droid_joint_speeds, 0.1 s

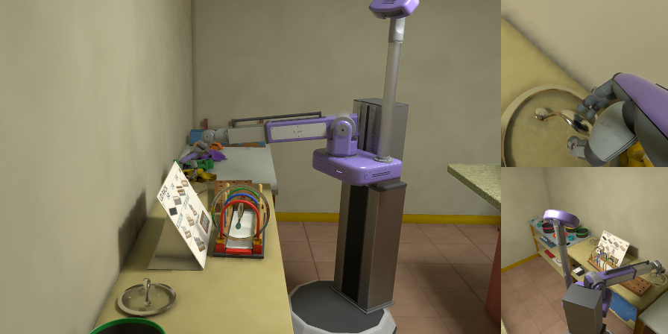R joints 42 81 164 13 -46 -22, 629 -464 910, 0 0 -100, 90 -45 0, 36, tips 14 22 122, 24 73 123, 6 73 122, -8 31 78, -18 32 70. Torso joints 707. Base. Camera 1508 1635 1659, -49 -82 -29, -86 50 2

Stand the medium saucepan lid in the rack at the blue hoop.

[-0.01, -0.01, 0.002, 0.00, 0.01, 0.00, 0.62, 0.000, 0.000, 0.000, 0.000, 0.000, 0.000, 0.000, 0.000, 0.000, 0.000, 0.000, 0.000, 0.000, 0.000, 0.000, 0.000, 0.000, 0.000, 0.00]
